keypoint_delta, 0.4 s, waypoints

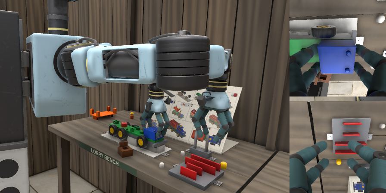R 212 229 677, 0 100 0, -74 0 67, 34, tips 18 -25 131, 19 25 131, -19 25 131, -19 -25 131. L 52 301 905, 0 100 1, 71 1 -71, 55, tips 18 34 131, 19 -37 131, -19 -37 131, -19 35 131. Base. Camera 389, 1 18 98, 100 -4 0

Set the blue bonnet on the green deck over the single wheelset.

R500500500503500497497500503i500500500m500500500r500499501 L500503500490500510509500490t500499500i500501500m500501500r500499500 B500500500
